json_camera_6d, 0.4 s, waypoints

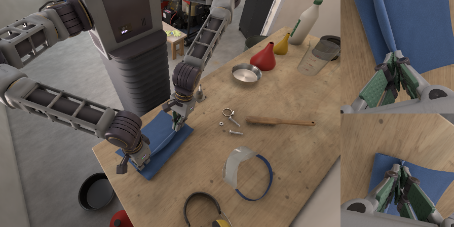R -101 177 602, 6 59 80, -77 -49 42, 2. L 35 46 686, -8 72 69, -76 -49 43, 2. Camera 626, -5 -60 -80
{"right": {"position": [-0.101, 0.177, 0.602], "rotation": [-0.640, 0.642, -0.422, -0.766, -0.487, 0.419], "gripper": 0.002}, "left": {"position": [0.035, 0.046, 0.686], "rotation": [-0.648, 0.488, -0.584, -0.757, -0.495, 0.427], "gripper": 0.002}}

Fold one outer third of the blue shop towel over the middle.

{"right": {"position": [-0.110, 0.182, 0.620], "rotation": [-0.644, 0.638, -0.422, -0.763, -0.494, 0.417], "gripper": 0.023}, "left": {"position": [0.027, 0.049, 0.705], "rotation": [-0.646, 0.491, -0.584, -0.759, -0.495, 0.424], "gripper": 0.024}}
